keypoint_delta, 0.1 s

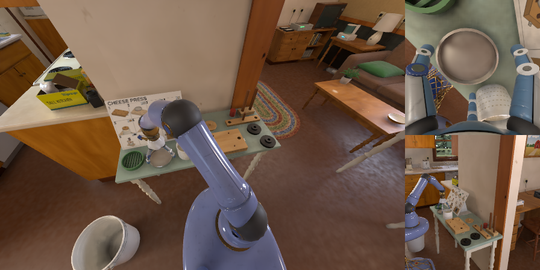R -242 671 420, -1 100 1, 70 0 72, 142, tips 0 -82 147, 71 41 147, -71 41 147. Base. Camera 717, 0 77 64, 100 0 0

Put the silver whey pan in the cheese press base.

R494512492502503502502499502t500500500i500500500m500500500
